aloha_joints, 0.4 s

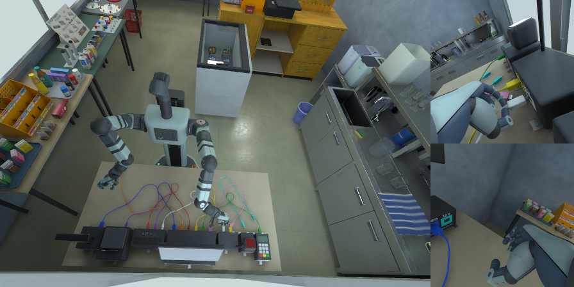R joints 140 13 24 128 64 5 98, 462 -307 134, 42 0 -91, 1 -100 0, 22, tips 13 15 91, 14 63 92, 5 37 63, -8 33 56. L joints 106 15 20 65 61 -5 71, 606 417 37, 38 10 -92, 24 -97 -1, 0, tips 13 -30 91, 17 -44 92, 5 -38 53, -9 -36 47. Torso joints 688. Base. Camera 864 216 1336, -55 8 -83, -3 99 12
[1.857, 0.270, 0.354, 1.131, 1.065, -0.081, 1.234, 0.00, 0.013, -0.030, 0.091, 0.017, -0.044, 0.092, 0.005, -0.038, 0.053, -0.009, -0.036, 0.047, 2.451, 0.229, 0.415, 2.227, 1.121, 0.088, 1.706, 0.27, 0.013, 0.015, 0.091, 0.014, 0.063, 0.092, 0.005, 0.037, 0.063, -0.008, 0.033, 0.056, 0.688, 0.000, 0.000, 0.000]

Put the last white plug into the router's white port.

[1.913, 0.332, 0.336, 1.267, 0.942, 0.071, 1.193, 0.01, 0.015, -0.038, 0.086, 0.017, -0.037, 0.087, 0.005, -0.038, 0.053, -0.009, -0.036, 0.047, 2.447, 0.229, 0.413, 2.220, 1.120, 0.088, 1.701, 0.27, 0.013, 0.016, 0.091, 0.013, 0.063, 0.092, 0.005, 0.037, 0.063, -0.008, 0.033, 0.056, 0.688, 0.000, 0.000, 0.000]
